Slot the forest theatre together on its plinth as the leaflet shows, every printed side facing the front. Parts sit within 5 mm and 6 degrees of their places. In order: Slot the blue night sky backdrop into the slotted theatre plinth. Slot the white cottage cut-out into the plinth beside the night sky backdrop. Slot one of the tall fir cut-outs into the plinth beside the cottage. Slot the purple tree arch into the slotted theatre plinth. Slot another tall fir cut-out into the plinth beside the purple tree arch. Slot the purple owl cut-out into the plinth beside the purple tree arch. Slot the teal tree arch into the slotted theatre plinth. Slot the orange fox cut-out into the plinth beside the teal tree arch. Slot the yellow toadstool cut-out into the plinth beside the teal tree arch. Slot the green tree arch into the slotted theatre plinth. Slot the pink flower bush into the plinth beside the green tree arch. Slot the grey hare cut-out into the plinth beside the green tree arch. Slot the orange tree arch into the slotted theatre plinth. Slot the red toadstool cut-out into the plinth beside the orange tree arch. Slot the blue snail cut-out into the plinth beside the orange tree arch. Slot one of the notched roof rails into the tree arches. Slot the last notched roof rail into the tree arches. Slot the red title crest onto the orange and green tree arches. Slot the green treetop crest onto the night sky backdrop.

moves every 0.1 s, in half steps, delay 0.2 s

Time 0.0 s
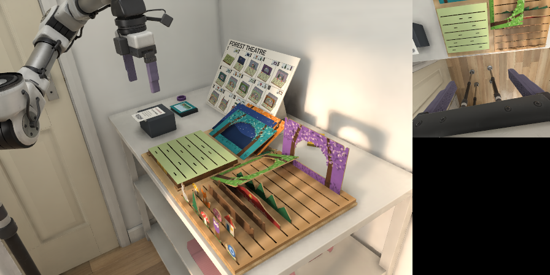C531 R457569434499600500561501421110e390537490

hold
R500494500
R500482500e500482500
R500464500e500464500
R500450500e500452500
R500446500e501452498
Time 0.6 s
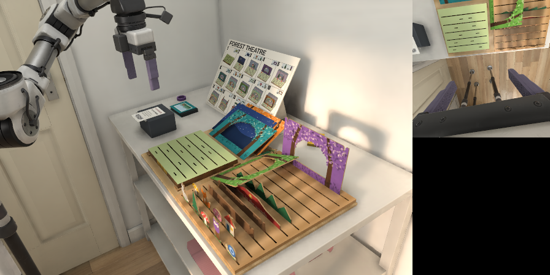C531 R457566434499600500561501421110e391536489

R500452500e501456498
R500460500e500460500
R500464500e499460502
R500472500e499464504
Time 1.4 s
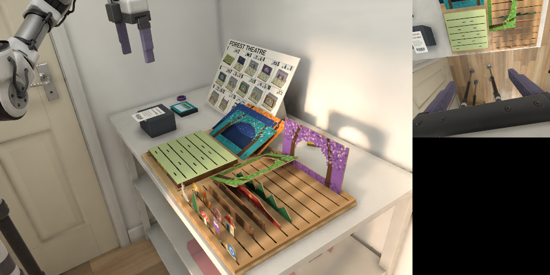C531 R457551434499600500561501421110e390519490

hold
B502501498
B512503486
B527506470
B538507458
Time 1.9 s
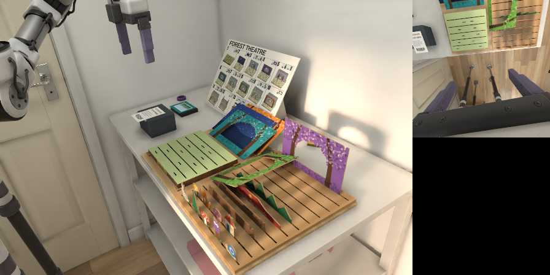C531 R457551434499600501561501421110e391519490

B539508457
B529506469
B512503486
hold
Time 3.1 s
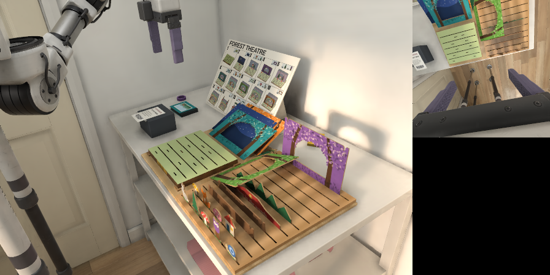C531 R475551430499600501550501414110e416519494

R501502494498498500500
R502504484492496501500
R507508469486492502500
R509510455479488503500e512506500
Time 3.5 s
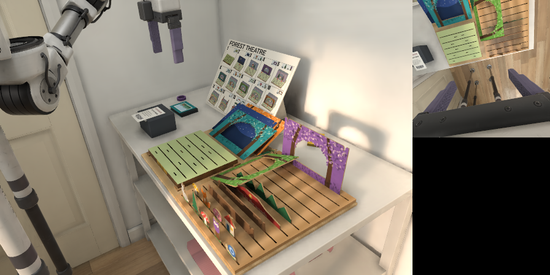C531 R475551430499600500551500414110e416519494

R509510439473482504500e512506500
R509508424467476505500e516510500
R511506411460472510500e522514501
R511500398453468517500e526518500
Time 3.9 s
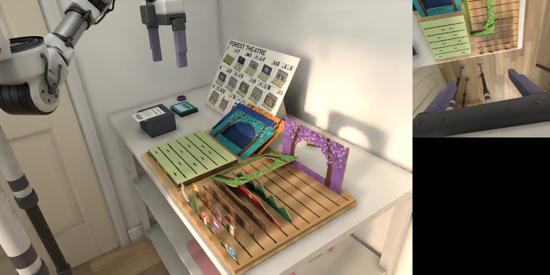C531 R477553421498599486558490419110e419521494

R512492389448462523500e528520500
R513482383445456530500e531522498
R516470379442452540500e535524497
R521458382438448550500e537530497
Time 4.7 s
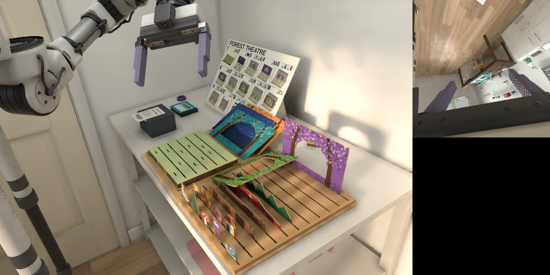C531 R483546376491561421598491482110e432528492

R574448434442444593500
R586460448443446599500
R596478463445448601500
R604498477447450601500
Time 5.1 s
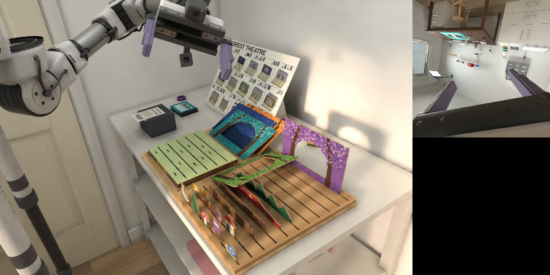C531 R494534358502522402586550513110e441534489

R605522487451452602500
R602542497453454600500
R592560503458454595500e533530483
R583576510461454589500e531524480
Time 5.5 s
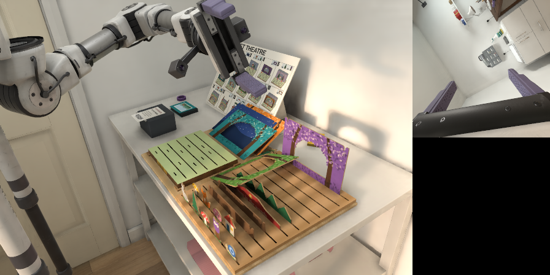C531 R515533351531498405524597506110e449540485

R571586512464456584500e529522480
R556594516469458576500e527520478
R544596516474460569500e525520479
R532590519479462560500e521512483
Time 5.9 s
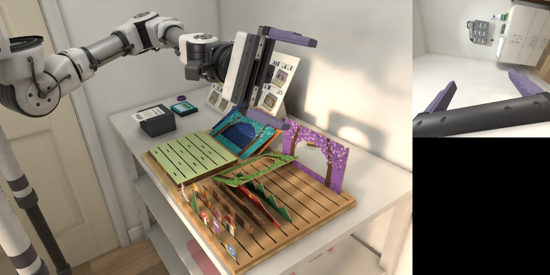C531 R532548352559504420463590477110e456545481

R520584517483466550500e518514484
R512572516486472540500e514510488
R506560513489478533500e512506488
R505544511494482525500
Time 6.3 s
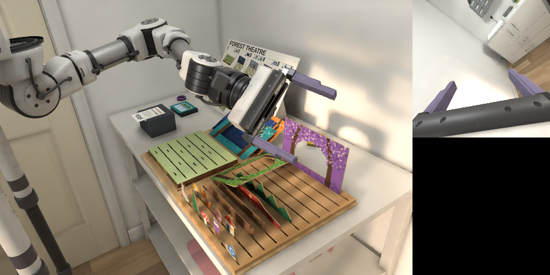C531 R539564355572520434439564453110e461549478

R501530506497488518500
R500516502499494508500
hold
R500500500
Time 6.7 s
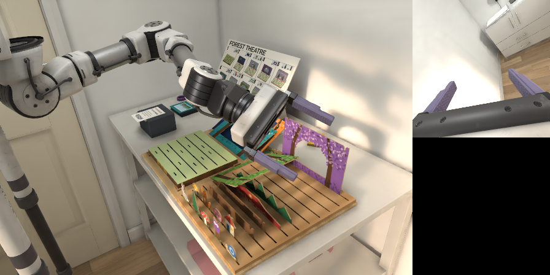C531 R540576358576534444435546439110e463550476

hold
hold
R507516521499498506460
R512534542500494514460
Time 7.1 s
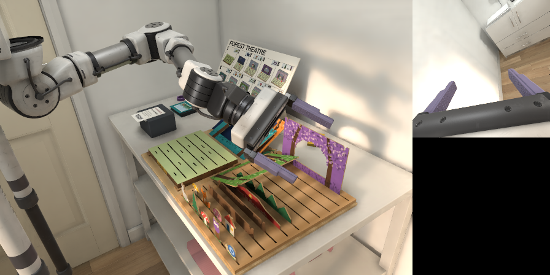C531 R540577358576534445435545439110e463551476

R516548557502484531460
R513552561503474547500e493432495
R511554560504466557460e501418480
R508552560504462557460e506428473
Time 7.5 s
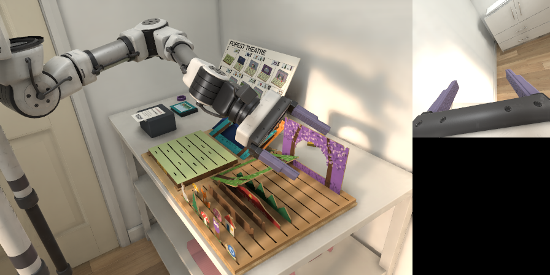C531 R543584367574546451434536434093e460549478

R507552562506460555460e513452469
R505550561509458552465e519470466
R503550561511454550500e526484463
R503550561513452548500e530490458
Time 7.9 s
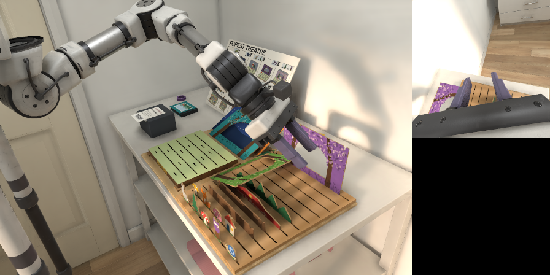C531 R545595380560575472445514418035e461535473

R503548561516450545500e533496454
R503546563518448541500e535502451
R503544563521448539500e538508445
R503544561523448536500e541514439
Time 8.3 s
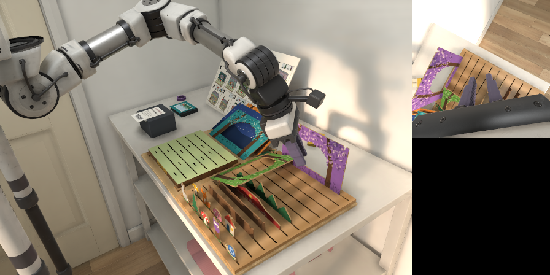C531 R546606393537593498473509404022e467533465

R505542561528448532500
R505540561530446531500
R505540561532446529500
R505540561537448526500
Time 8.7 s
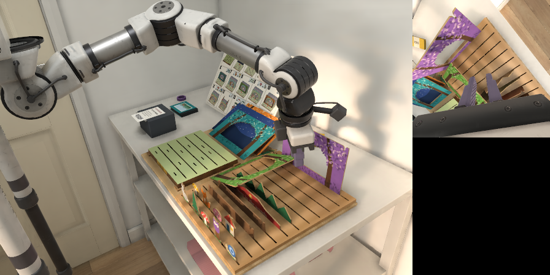C531 R547614406509596525507524403022e475536453

R502540559539452522500
R496540556540456520500
R491542547531468513500e518554444
R488540539519482507500e508536475
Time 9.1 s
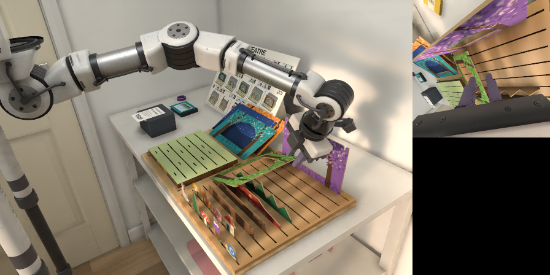C531 R548623418479586547534551421022e483547437

R492524525
hold
hold
hold
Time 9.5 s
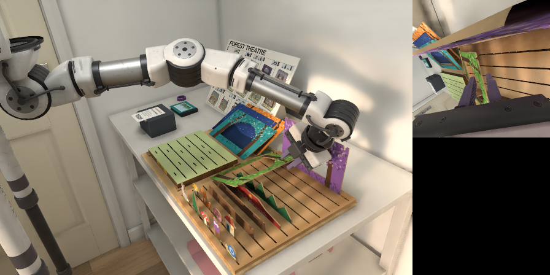C531 R546629425469579553540562432022e485555430

R495512503502500500500
R491520507504500501500
R488520510
R490510513502502500500
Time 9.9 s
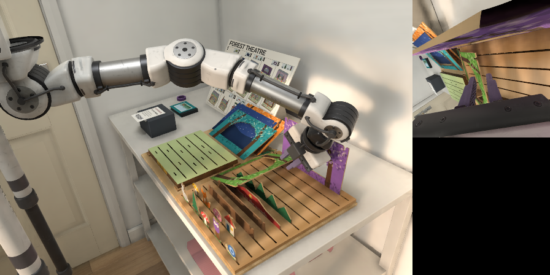C531 R545630426469578554540562433022e485555431

R492506513
R492506513500500500500
R492508511
R494506511
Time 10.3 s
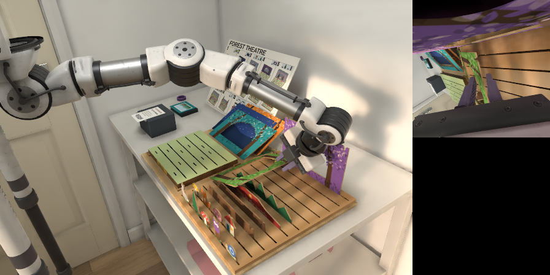C531 R543633428469577555539563433022e485556433

R497502508
hold
R500500500
R500500500500500500497
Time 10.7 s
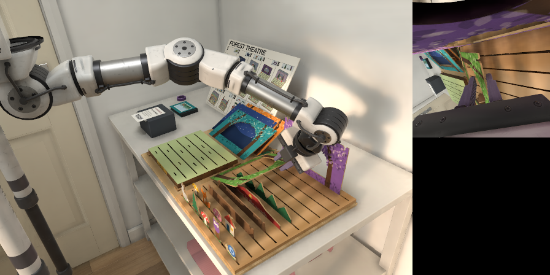C531 R542634430469577555539563433022e484556436

hold
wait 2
R500500500500500500497
hold
R500500500500500500497
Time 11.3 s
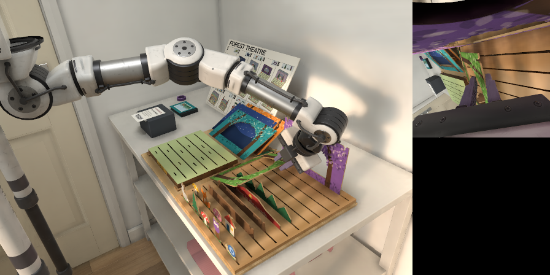C531 R542634430469577555539563433019e484556436

hold
R500500500500500500497
hold
R500500500500500500497
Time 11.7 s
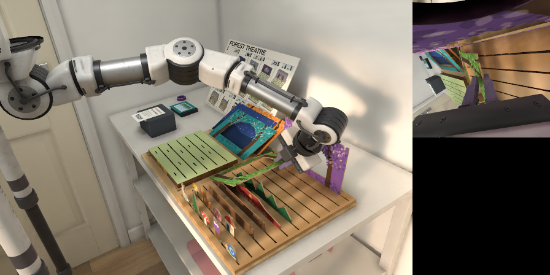C531 R542634430469577555539563433013e484556436

hold
R500500500
R497488504
R495470509
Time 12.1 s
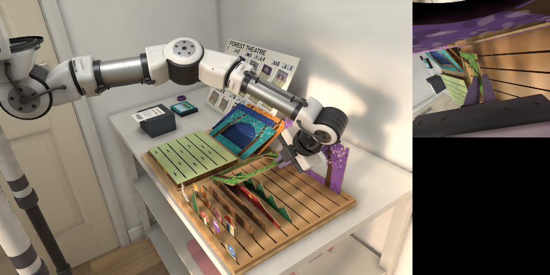C531 R542633430469577555539564433008e484556436

R489458519e492460525
R484454528
R481454532498500500497
R484456526
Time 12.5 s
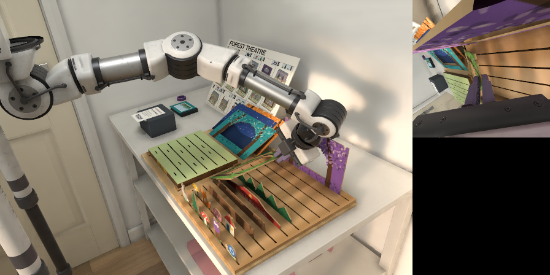C531 R541628432469577556539564433006e483552439

R495462509
R505472493
R506484489
hold
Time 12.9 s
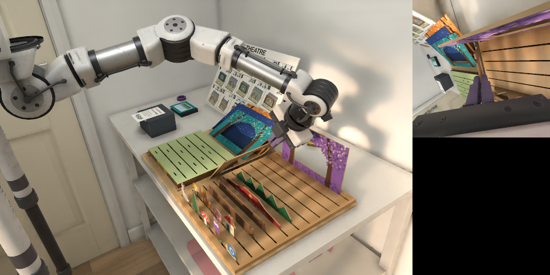C531 R538619437469578555539563433004e480544446

hold
hold
hold
hold
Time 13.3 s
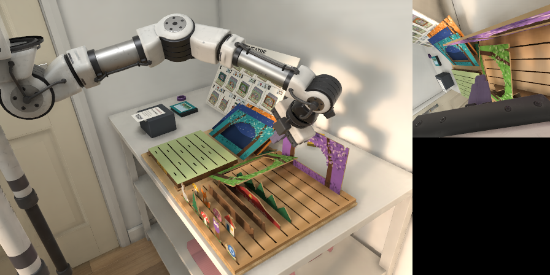C531 R539617436469578555539563433000e481544444

hold
R503512478509500505524
R506526456519502511500
R505542438526502516500
R503546440532502517500
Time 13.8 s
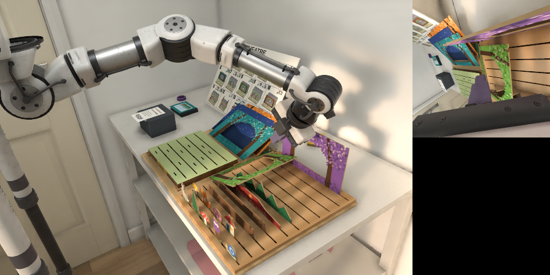C531 R539618435468576556539565434000e482545442

R499544453526502514500
R496534473515502508500
R497518492508500503500
R499506496
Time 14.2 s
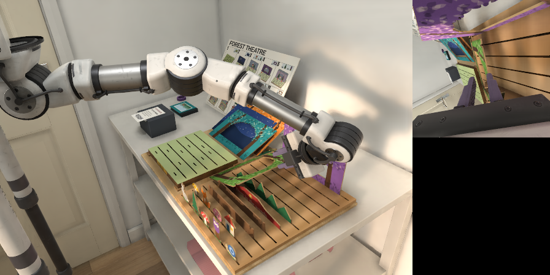C531 R540627423462560570530580448024e487559421

hold
hold
R495510509
R489520519
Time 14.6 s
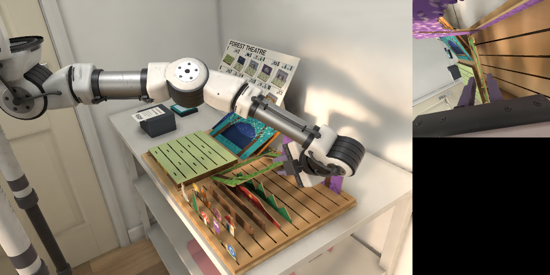C531 R539629421461557572529582451024e487563417

R489520523
R489514519e497490520
R490508517
R492506515
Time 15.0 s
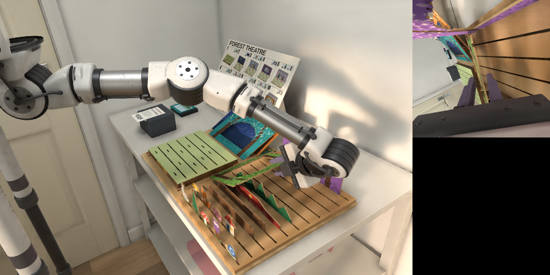C531 R538632424461557572529582451024e487563421

R492508515
R492508515
hold
hold
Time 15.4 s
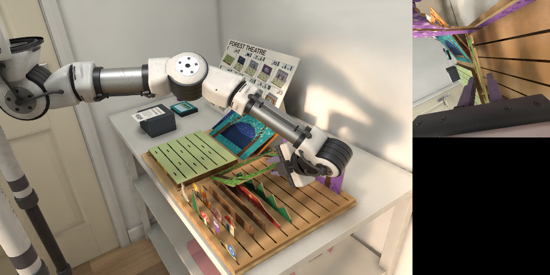C531 R536634428461557572529582451024e486561425

hold
R500502500500500500476
hold
R500500500
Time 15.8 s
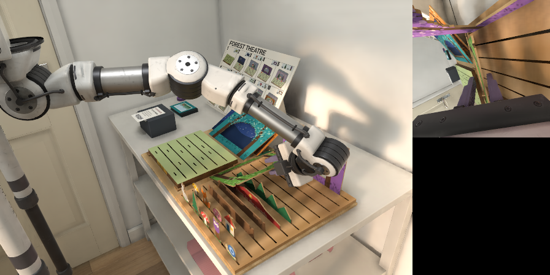C531 R535634429461557572529582451024e486561426

hold
hold
R500506498496502499500
R500502500
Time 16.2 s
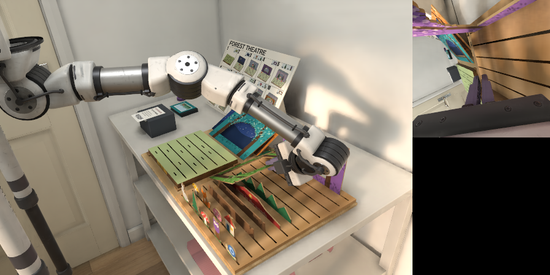C531 R535633429460556573529583452005e486561426

R497490504
R495480509490500497500
R492474513487500492500
R491472519481500489500
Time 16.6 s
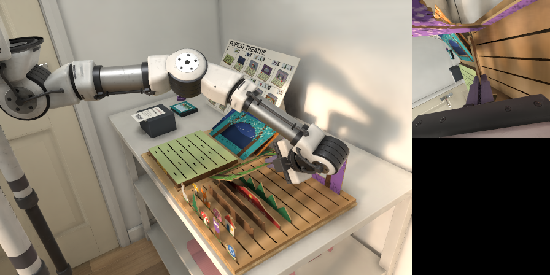C531 R534631430460555574527584452003e486560426

R489470523476500486500
R486470524472498484500e470440583
R487474522472498484500e464446580
R495474509479500489500e475460549
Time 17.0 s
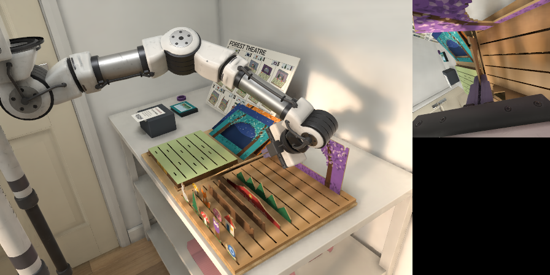C531 R532626434465568564534573441002e483551439

R506472487
R516468472498500500500
R518466470
R513472480
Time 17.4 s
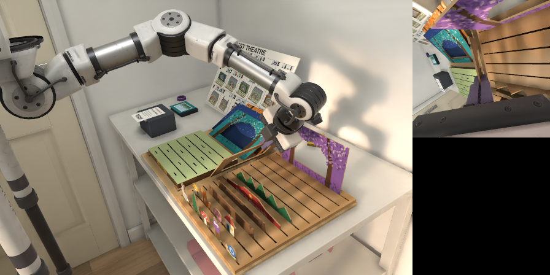C531 R532620434470578555538563432002e478542450

R505486491
hold
hold
R489480505499494496500
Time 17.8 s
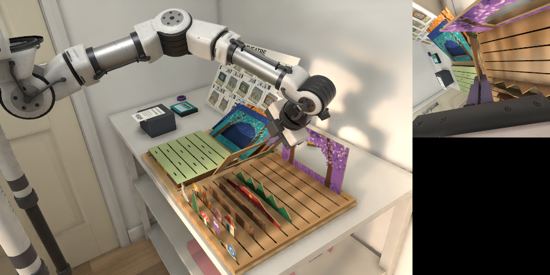C531 R534615431470578555538563432002e479541446

R477460509498486488500
R465444515498472475500e460442553
R461440517495458465500e447432561
R465434517494450461500
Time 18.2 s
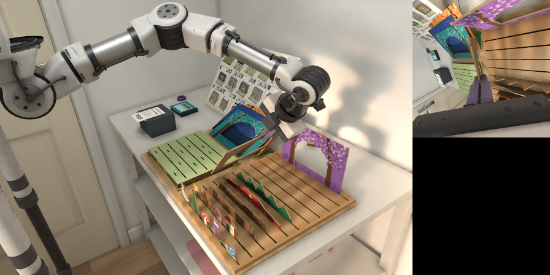C531 R531610432472580553547559435002e477537449

R476434515491446462500
R499436510491448466500
R524442503490450468500e476492527
R551456495488448470500
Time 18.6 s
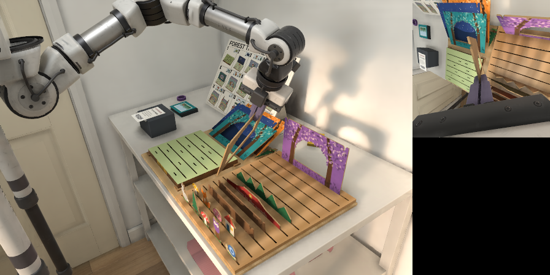C531 R525597435479590539581539455002e466524462

R570474490486444470500
R580496481486442472500
R580518477484440473500
R574540476481438475500e526536488
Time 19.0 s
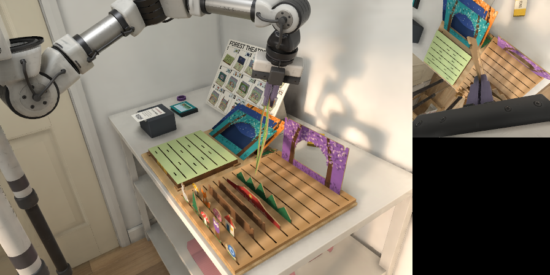C531 R537589434487596524598516489002e464524464

R566556479481438477500e519538495
R549570483481442481500e513544506
R532580486480448485500e503548519
R517572492487466492500e502538514
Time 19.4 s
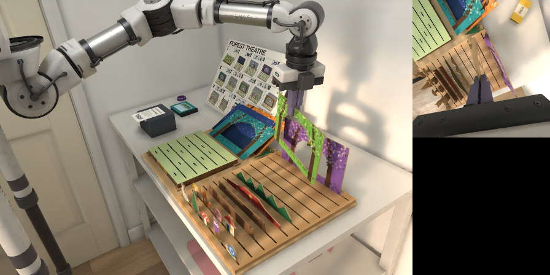C531 R551597429496600507595502532002e469531461

R507556495
R503530496498498498500
hold
hold
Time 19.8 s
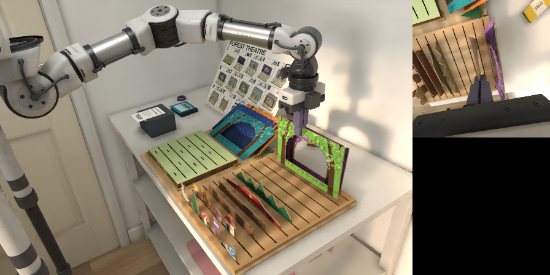C531 R554611427500600499587500550002e470540463

hold
R502504500
R502508500
R502508500
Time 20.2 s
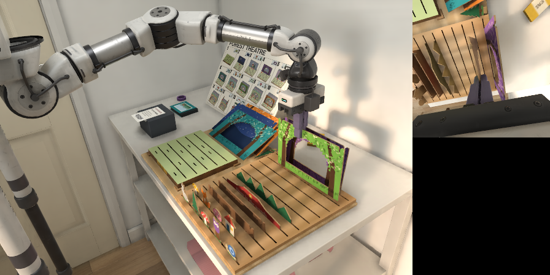C531 R554611427501600498587500550002e470540464

R500506500
R500506500
R500508500502500500500
R502508500
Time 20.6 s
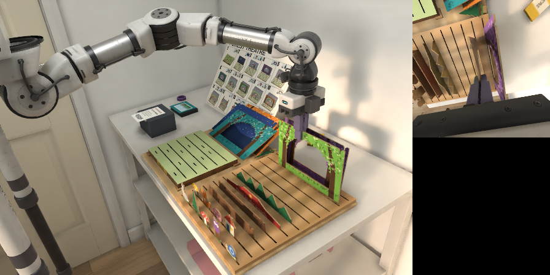C531 R555612427501600498587500550002e471541464

R503506496502500502500
R503506496504500503500
hold
R500502498
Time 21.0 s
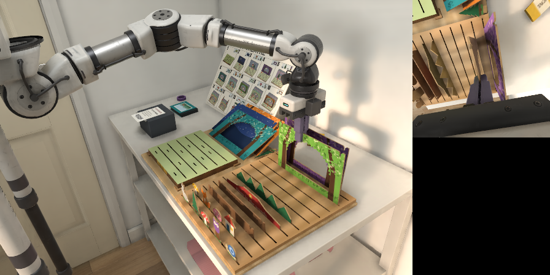C531 R555614427500600499587500550002e471542463

hold
hold
R500504500
R500510500500500500511
hold
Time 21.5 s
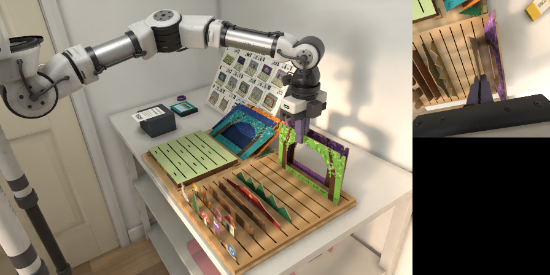C531 R555615427500600501587500550002e472542462

hold
hold
hold
hold
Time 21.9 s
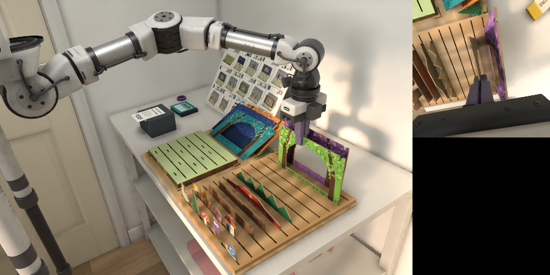C531 R555616427500600501587500550010e472543462

R500496500
R500476500
R500450500500502500500
R498434502500512500500e492464497
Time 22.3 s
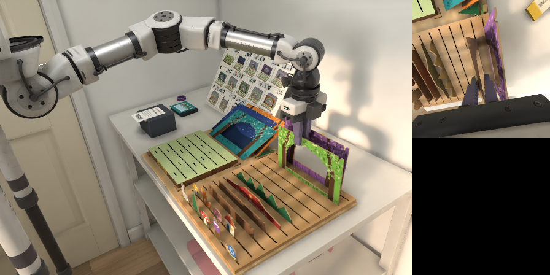C531 R555615427500600501587500550013e472543462

R493432505500526502540e490464499
R488450510498546502540e489478508
R486474514497560504540e488494514
R481498518497568504538e487506520
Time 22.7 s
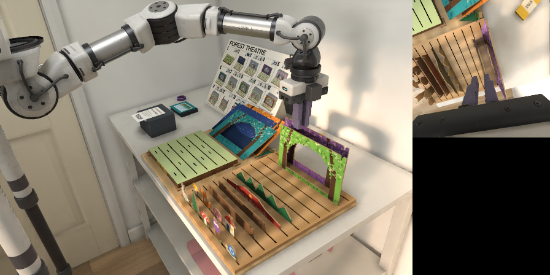C531 R554602427499600501592500538013e471537462

R479508519495570503500e489510523
R477512521495568503500
R479512521495568503500
R479514519496570501500
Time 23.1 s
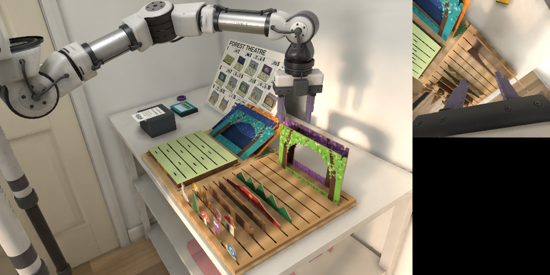C531 R550601431497600499599503490058e468537466

R479514521494570501500e487512522
R479512519493568503500e485510520
R479512521493568503500e487512518
R479512519492568501500e485516522
